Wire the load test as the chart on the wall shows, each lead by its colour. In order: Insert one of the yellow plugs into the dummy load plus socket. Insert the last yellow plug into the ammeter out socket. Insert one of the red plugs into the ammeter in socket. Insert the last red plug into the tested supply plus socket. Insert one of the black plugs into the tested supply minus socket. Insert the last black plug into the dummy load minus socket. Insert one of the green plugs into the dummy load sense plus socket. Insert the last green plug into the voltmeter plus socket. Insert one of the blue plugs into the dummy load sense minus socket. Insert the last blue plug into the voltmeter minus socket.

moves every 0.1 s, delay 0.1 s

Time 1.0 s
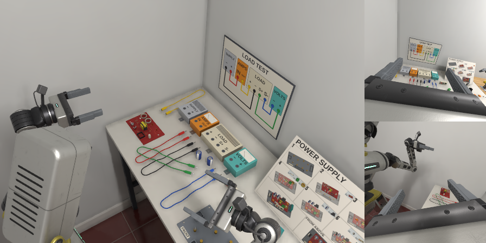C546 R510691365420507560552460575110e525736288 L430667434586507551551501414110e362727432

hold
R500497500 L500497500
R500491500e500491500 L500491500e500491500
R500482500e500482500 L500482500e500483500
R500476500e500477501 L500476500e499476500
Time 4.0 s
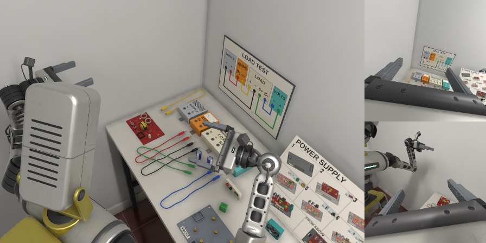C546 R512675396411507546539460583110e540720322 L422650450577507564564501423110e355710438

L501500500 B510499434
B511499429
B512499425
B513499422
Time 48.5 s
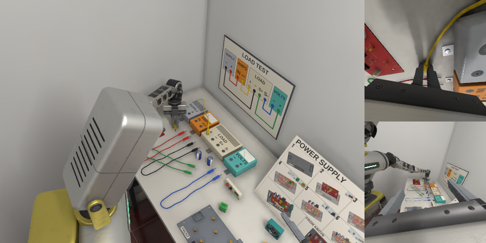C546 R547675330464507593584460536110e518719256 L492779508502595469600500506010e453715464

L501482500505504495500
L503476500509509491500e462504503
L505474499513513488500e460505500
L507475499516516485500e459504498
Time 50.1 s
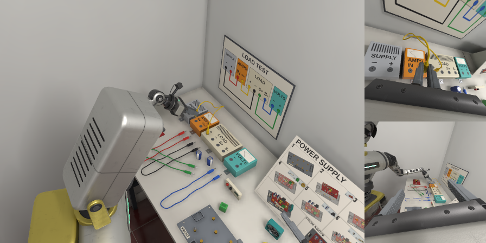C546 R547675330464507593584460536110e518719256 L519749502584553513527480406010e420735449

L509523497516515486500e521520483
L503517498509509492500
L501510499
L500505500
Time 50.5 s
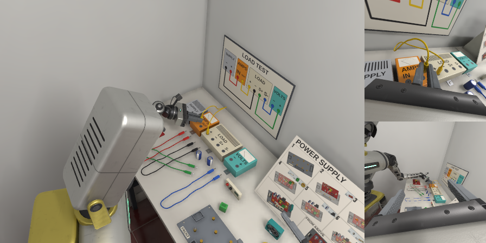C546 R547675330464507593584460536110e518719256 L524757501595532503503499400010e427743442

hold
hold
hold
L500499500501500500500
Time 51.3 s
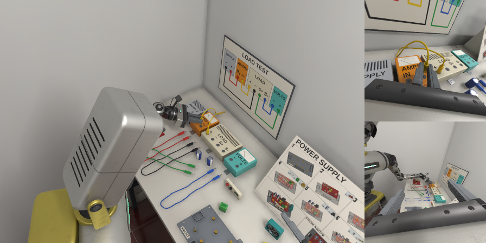C546 R547675330464507593584460536110e518719256 L524758501595532503503500400010e428743442

hold
hold
hold
hold
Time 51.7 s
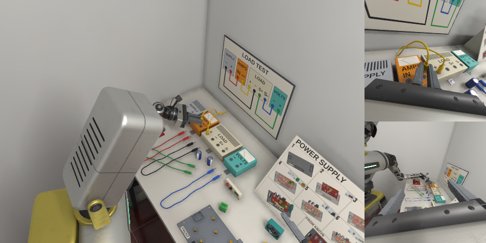C546 R547675330464507593584460536110e518719256 L524758501595532503503500400010e428743442

L499503498
L499505497
L499507498
L500509499
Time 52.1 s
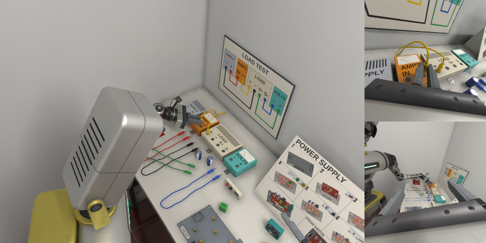C546 R547675330464507593584460536110e518719256 L524759500595532503503500400010e427744441

L500515500500500502500
L500521500500500504500
L500522500499500505500
L500524500499500506500
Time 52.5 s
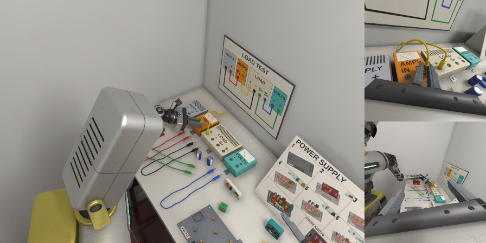C546 R547675329464507593584460536110e518719256 L524763500594533503503501400010e428744441

L500521500
hold
L500515500499500504500
L499508500499500502500
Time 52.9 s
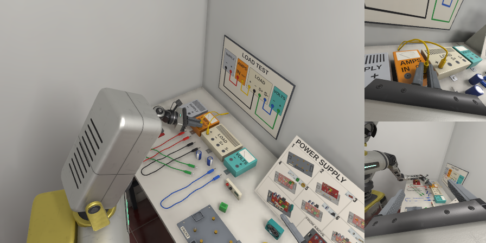C546 R546675329464507593584460536110e518719256 L524764500594533503503501400010e429744441

L499503500499500501500
L499498500500500500500
L499497500500500500500
hold
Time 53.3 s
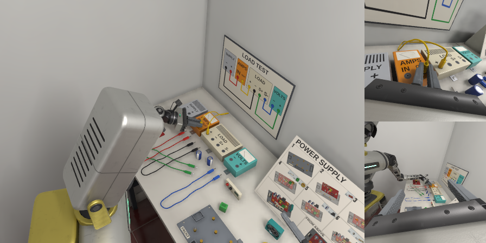C546 R547675330464507593584460536110e518719256 L524764500595532502503500400010e428745441

hold
L498497500500500500514
L497498500
hold
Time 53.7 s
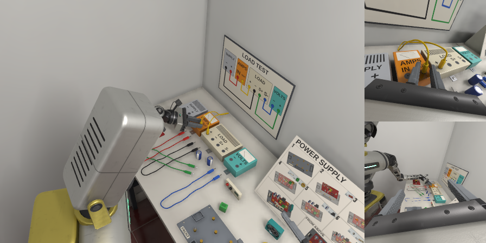C546 R547675330464507593584460536110e518719256 L524764500595532503503500400024e428744441

L500500500
hold
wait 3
L497498500
L493495500
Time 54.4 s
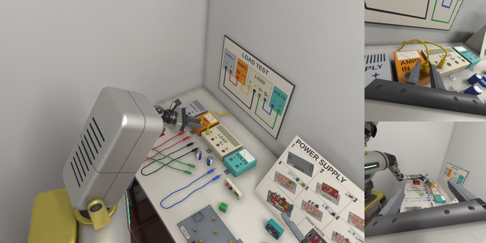C546 R547675330464507593584460536110e518719256 L523764500595533502503500400024e428744441

L488489499
L485485499
L485481499504504501500e488496502
L486479499508509502500
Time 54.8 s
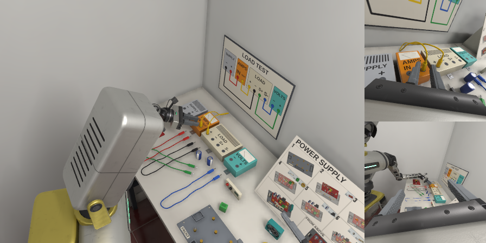C546 R547675330464507593584460536110e518719256 L519759499595533503503500400024e423743441

L487478498516516504500
L488477497522522507500
L488477496525525508500
L489477496526526508500
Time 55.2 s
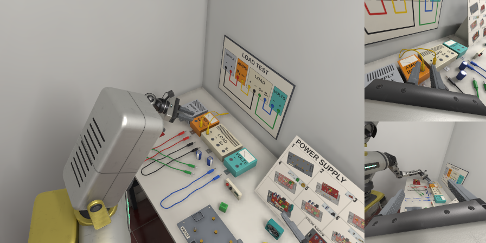C546 R547675330464507593584460536110e519719256 L513750499591540490480522404024e419737447

L489478494526526508500
L489478492526526508500
L489480490526526507500
L488484488525526507500
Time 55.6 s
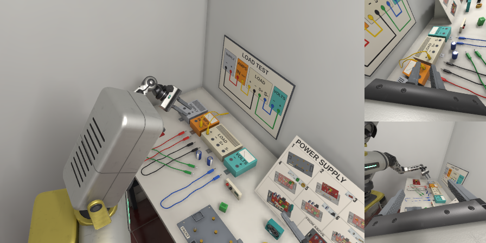C546 R547675330464507593584460536110e519719256 L508740496578557475443550434024e418725457

L487495485525526508500
L488506483526525508500
L491516486526525508500
L494522490526526508500
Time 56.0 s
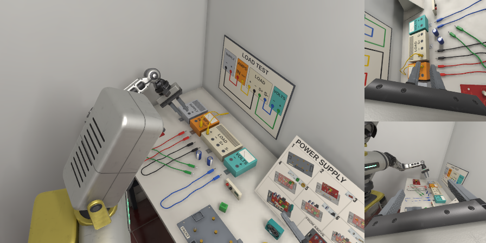C546 R547675330464507593584460536110e518719256 L503737490560575474420558483024e416718460

L496525493525526508500
L497526495525526508500
L499526496526526507500
L500526497526526507500
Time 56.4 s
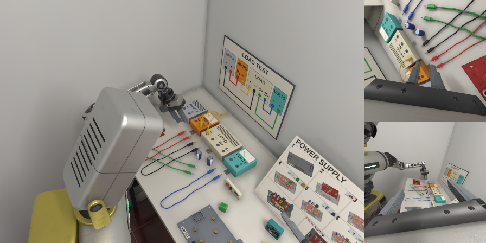C546 R547675330464507593584460536110e519719256 L500747486542590487418544536024e415715461

L500526499526525508500
L501525500525524507500
L501524501520520506500
L502522501514514504500
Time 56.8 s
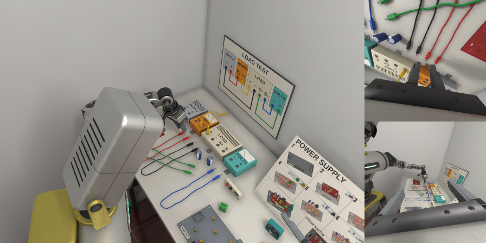C546 R547675330464507593584460536110e519719256 L501759486531595509437513577024e414711463

L502517501507507502500
L502510501
L501504501
hold
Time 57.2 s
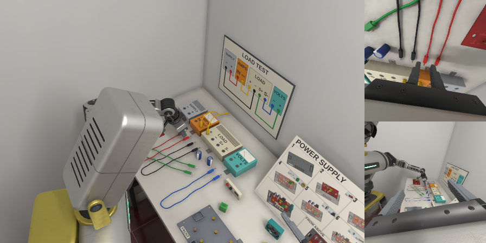C546 R547675330464507593584460536110e518719256 L501766486529594518448500585024e415709464

hold
L502506501
L504513503
L507520506e509503502
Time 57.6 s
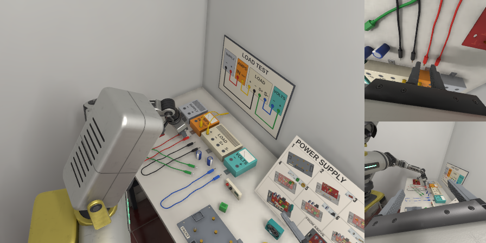C546 R547675330464507593584460536110e518719256 L502768486529594518448500585024e415709464

L508525506
L507522505
L505514503
L503507501
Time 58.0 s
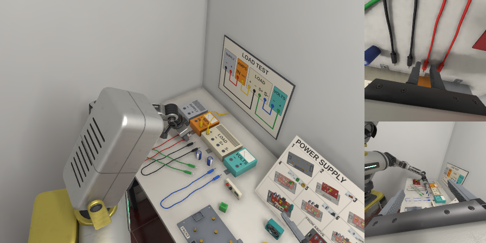C546 R547675330464507593584460536110e519720256 L505777489529594518447500585024e420711465

hold
hold
L500500500500500500476
hold
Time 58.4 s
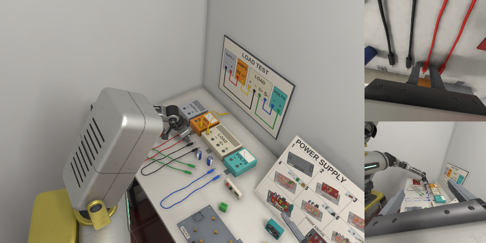C546 R547675330464507593584460536110e519719256 L506779489529594518447500585024e421712464

hold
hold
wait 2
L500496500
L500489500
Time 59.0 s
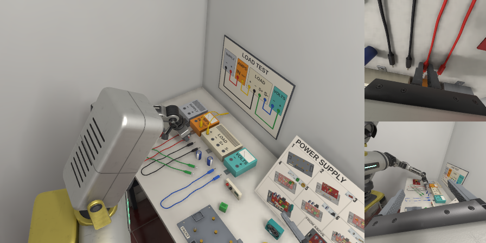C546 R547675330464507593584460536110e519719256 L505778489529594518447500585012e421712464

L500480500498499499500
L500473501495495498500
L500469501487487496500
L501467501479479494500
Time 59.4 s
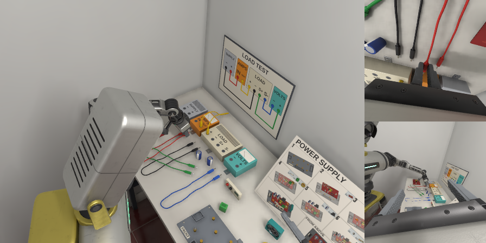C546 R547675330464507593584460536110e519719256 L506769489530594514443506582012e419708465

L501467501474474493500
L502467502472472492500
L503467504472471491500
L504467505472471491500
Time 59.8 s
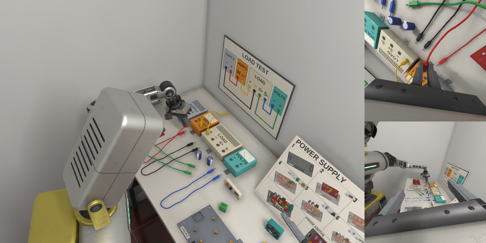C546 R547675330464507593584460536110e519720256 L506754490540591491420540545012e419710464

L505468507472472492500
L506469509472472492500
L508471513472472491500
L510473516472471491500
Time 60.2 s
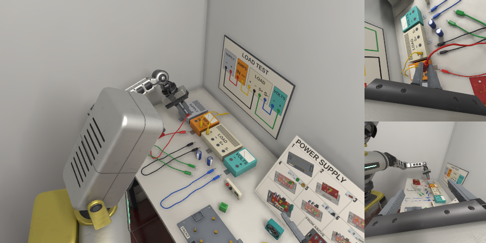C546 R547675330464507593584460536110e519720256 L508740493559577476419558487012e420713464

L512479521472471492500
L514486524472472492500e511509498
L515499525472471491500
L514513523472471491500
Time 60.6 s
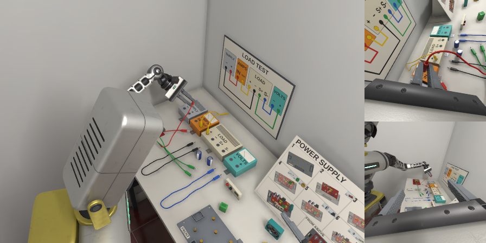C546 R547675330464507593584460536110e518719256 L514732503578557476444549433012e423716463

L510523517472471491500
L506529510472472492500
L502533505474473493500
L501533503478477493500
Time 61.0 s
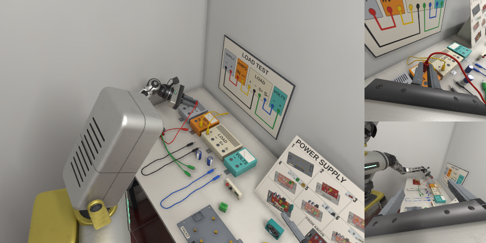C546 R547675330464507593584460536110e518719256 L518743509591540492484517403012e424727457

L501532501486486496500
L501529500494494498500
L500522500
L499515499
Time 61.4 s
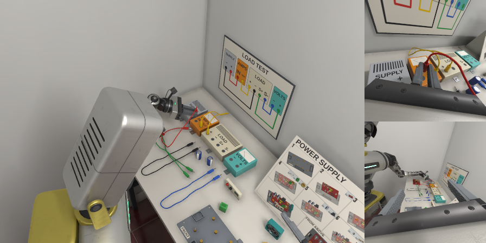C546 R547675330464507593584460536110e518719256 L518756509594534503503500400012e424736449

L500506500
hold
hold
hold
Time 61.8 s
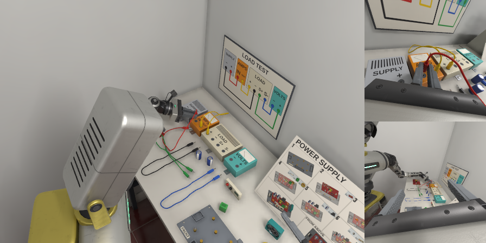C546 R547675330464507593584460536110e518719256 L518759510594534503503500400012e425737448

L500502498
L500505497
L500507498
L500509499
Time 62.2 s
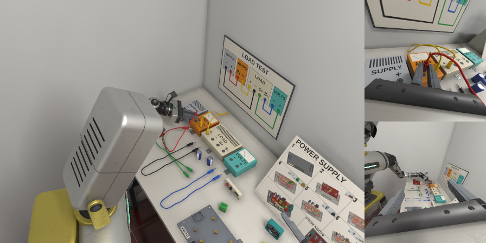C546 R547675330464507593584460536110e518719256 L518760509594534503503500400012e425738448

L501515500500500502500
L501520500500500504500
L501524500500500505500
L501525500500500506500
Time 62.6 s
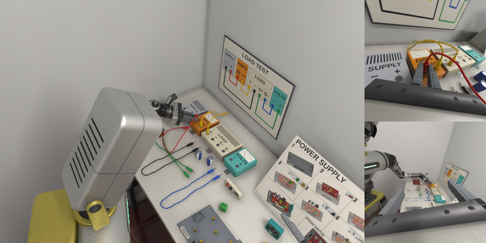C546 R546674329464507593584460536110e518719256 L518763509594535503503501400012e426738448

L501525500499499506500
L500520500
L500514500499500504500
L500508500499500502500
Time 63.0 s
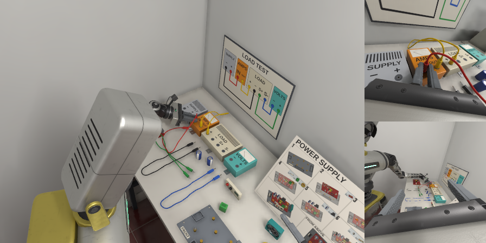C546 R546675329464507593584460536110e518719256 L518765509594535503503501400012e427738448

L500503500499500500500
L499500500
L500499500500500500500
hold
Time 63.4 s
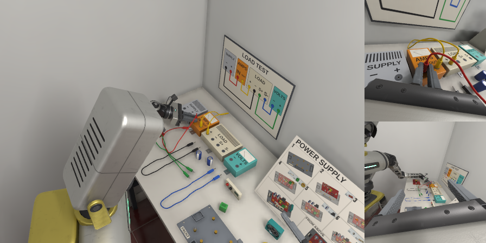C546 R547675330464507593584460536110e518720256 L518765509594535503503500400012e426739447

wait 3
L500498500
hold
hold
L499498500500500499512
L498498500
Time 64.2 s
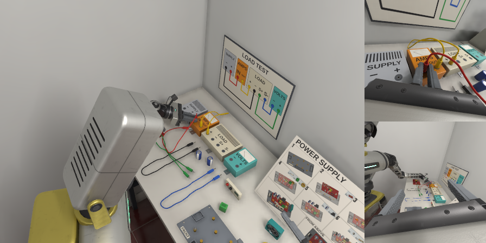C546 R547675330464507593584460536110e518719256 L518765509594535503503500400014e426739447

L498501499500500500500
hold
hold
hold
hold
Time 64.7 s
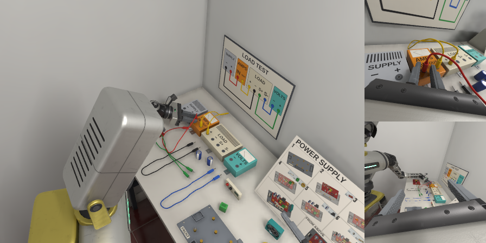C546 R547675330464507593584460536110e518719256 L518764509594534503503500400024e426739447

hold
hold
hold
L500501500
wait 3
L497498500
L494495500
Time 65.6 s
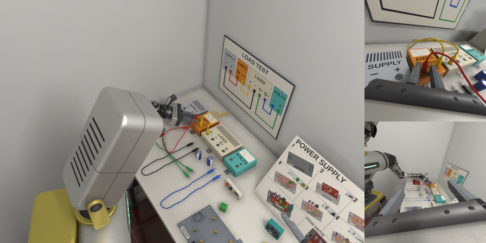C546 R547675330464507593584460536110e518719256 L518764509594534503503500400024e426739447

L490491500
L488487499499499500500
L487483499496496500500e484499496
L487481500491492500500
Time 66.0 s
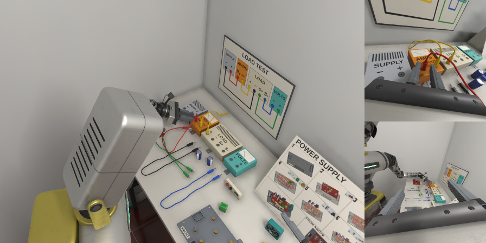C546 R547675330464507593584460536110e518719256 L514761508594534503504499400024e421738447

L488481500483485500500
L489481500476479499500
L491481499474476499500
L492482500474477499500e477486500
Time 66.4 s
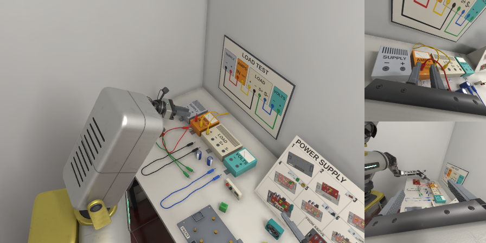C546 R547675330464507593584460536110e518719256 L508753508592536515524477406024e411736445

L493482499474477499500e490496497
L493482499474477499500e501506494
L492481500473476499500e504506497
L491481500471475499500e506501503
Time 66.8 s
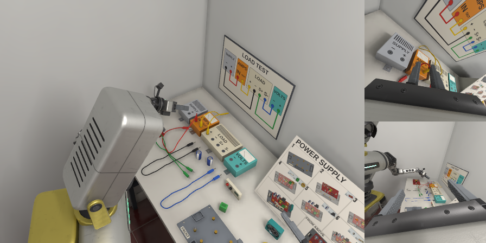C546 R547675330464507593584460536110e518719256 L505744508584544530552445435024e406733444

L491482499471474499500
L489487497471473500500
L489498497471474500500
L492511498471474499500
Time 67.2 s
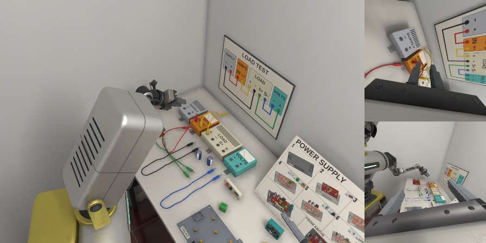C546 R547675330464507593584460536110e518719256 L501737507571559539567427486024e409734445

L496521498471474499500
L498523498471474499500
L499523499471474499500
L500523499471474499500
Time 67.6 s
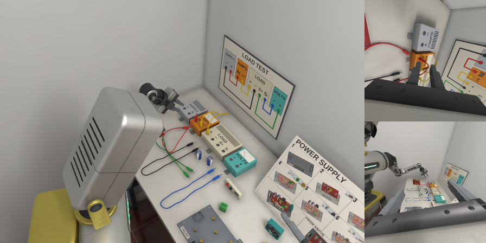C546 R547675330464507593584460536110e518719256 L498744506557574535561433543024e415735447

L500523499472475500503
L500522499472475500500
L501522499472474499500
L501522500471474499500
